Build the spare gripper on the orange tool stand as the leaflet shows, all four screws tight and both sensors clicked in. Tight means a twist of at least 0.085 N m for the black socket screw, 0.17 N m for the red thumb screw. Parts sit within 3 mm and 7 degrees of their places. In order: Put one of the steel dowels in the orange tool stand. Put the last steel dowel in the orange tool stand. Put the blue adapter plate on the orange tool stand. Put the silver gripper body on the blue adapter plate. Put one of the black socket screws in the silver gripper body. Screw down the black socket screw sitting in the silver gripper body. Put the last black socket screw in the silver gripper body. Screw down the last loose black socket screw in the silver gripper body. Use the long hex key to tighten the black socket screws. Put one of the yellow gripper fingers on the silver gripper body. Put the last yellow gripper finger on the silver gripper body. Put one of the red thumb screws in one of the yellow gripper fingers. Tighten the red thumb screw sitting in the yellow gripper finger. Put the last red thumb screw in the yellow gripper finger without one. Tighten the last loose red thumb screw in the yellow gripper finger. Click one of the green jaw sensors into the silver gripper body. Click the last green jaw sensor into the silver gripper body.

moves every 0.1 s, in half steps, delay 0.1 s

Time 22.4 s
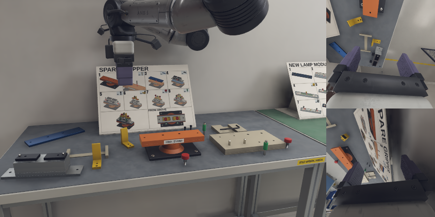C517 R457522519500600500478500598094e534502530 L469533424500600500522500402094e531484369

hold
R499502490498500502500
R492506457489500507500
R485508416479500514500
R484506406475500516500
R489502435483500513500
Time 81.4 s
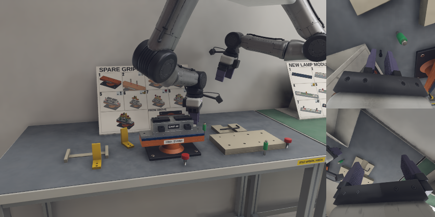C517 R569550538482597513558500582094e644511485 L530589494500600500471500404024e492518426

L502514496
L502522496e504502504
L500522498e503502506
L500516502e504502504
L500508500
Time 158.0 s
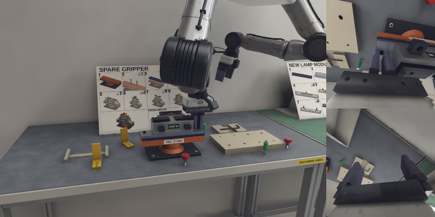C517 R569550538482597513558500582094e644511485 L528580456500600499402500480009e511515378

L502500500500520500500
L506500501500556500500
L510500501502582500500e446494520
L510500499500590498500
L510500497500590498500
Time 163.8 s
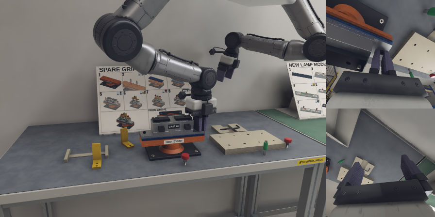C517 R569550538482597513558500582094e644511485 L530580450500600500592500538009e470502405

hold
hold
hold
hold
hold
hold
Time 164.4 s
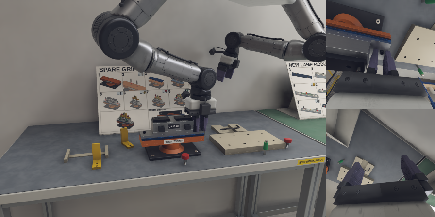C517 R569550538482597513558500582094e644511485 L530580449500600500596500527016e468500408

L500494500
L500486500
L498470500
L500452500
L500434502
L500422502
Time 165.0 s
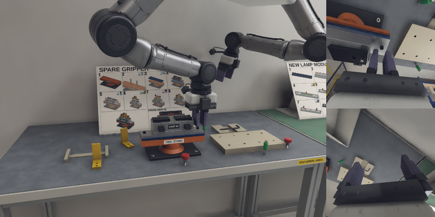C517 R569550538482597513558500582094e644511485 L530574449500600500596500527016e466498407

L498420502
L498426500
L500444500
L500466500
L502484500
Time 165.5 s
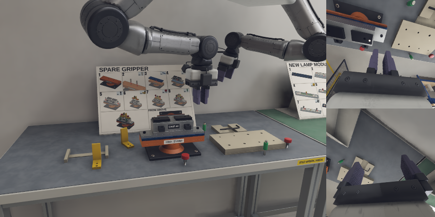C517 R569550538482597513558500582094e644511485 L529554450500600500596500527016e461493407

hold
L500500500
hold
hold
L504502504
L511506513500496500500e502508524
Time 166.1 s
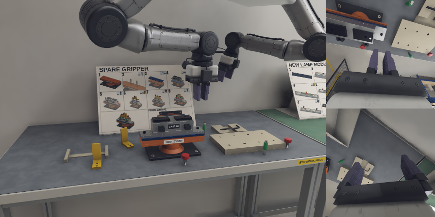C517 R569550538482597513558500582094e644511485 L529552449500600500596500527016e461493407

L522512524498490500500e508518543
L533516535498486500500e517528558
L546518546500482500500e528536571
L556518555500478500500e537540581
L563514560500474500500e545540588
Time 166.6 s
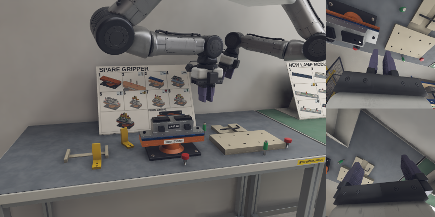C517 R569550538482597513558500582094e644511485 L536556457500600499593500536016e465499419

L567510560500474500500e549536588
L567504558502476500500e553530583
L562500553502478500500e552524573
L553498543502482500500e545516560
L541496532500486500500e534510545
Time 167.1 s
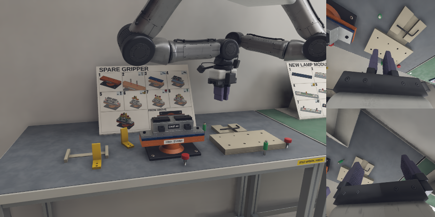C517 R569550538482597513558500582094e644511485 L554558472500600499583500556016e478508441

L525496518500492500500e522506526
L509498507e509502511
hold
L500500500
hold
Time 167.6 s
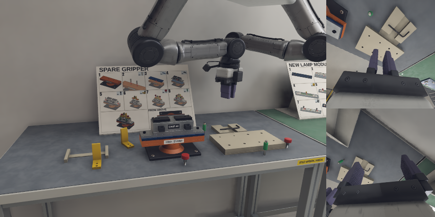C517 R569550538482597513558500582094e644511485 L560557477500600500579500562016e483509448

hold
L500498500500496500500
L500496502500492500500
L500498504502478500500
L501502506502460502508
L505510506502436504500
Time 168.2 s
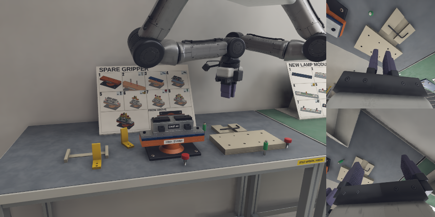C517 R569550538482597513558500582094e644511485 L560557478500600501573500568016e484510447

L507518511503418506500
L505522510503406508500
L505524510501402508500
L505526510501402508500
L507526511499402510500
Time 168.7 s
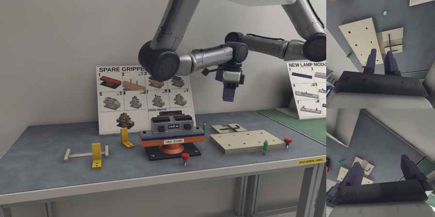C517 R569550538482597513558500582094e644511485 L561561480494600499507501600024e496519434

L507524511497402508500
L509524511495402508500
L507526509495402508500
L509526509496402506500
L509524511494402503500
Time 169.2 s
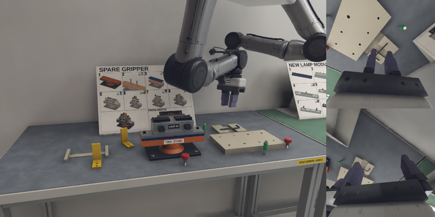C517 R569550538482597513558500582094e644511485 L563568483492599488424501566024e516526424

L509524511492402503500
L511524511492402501500e570504482
L513524511494402501500e568500484
L511524513492402499500
L513524513492402497500
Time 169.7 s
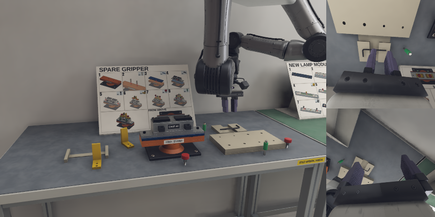C517 R569550538482597513558500582094e644511485 L566575486506598479402501479024e536528418

L513524515494402496500
L513524515494402496500
L511524515497402494500
L511524517497404494500e565482485
L509526517499410494500
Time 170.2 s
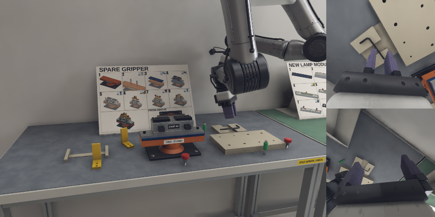C517 R569550538482597513558500582094e644511485 L569582490527595488457501410024e556525414

L507528517501418494500
L505526510500440496500
L503522506500462498500
L501516506500480500500
L500510502
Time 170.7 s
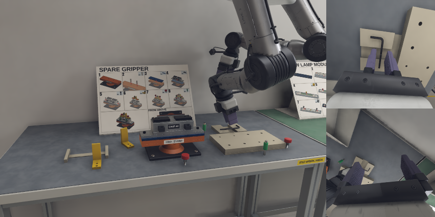C517 R569550538482597513558500582094e644511485 L570589493534594507520500402024e569521413

hold
L498502500
hold
hold
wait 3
L502504498
